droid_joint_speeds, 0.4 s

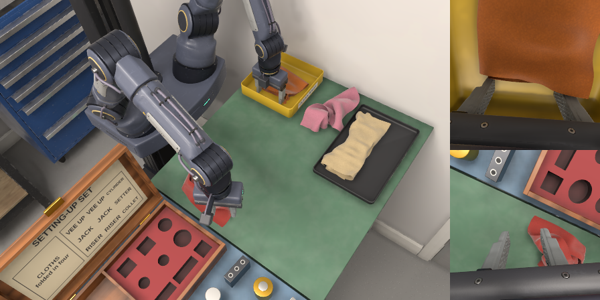R joints -20 37 -35 78 0 68 52, 538 -271 162, 0 0 -100, -87 -50 0, 42. L joints -21 29 -25 129 -20 25 108, 341 210 18, 0 0 -100, 100 1 0, 82. Torso joints 525. Camera 889 -548 1091, -41 38 -83, 78 62 -10

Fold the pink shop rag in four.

[0.00, 0.00, 0.00, 0.00, 0.00, 0.00, 0.00, 0.62, -0.10, -0.16, 0.00, -0.03, 0.01, 0.21, 0.02, 0.35, 0.000]
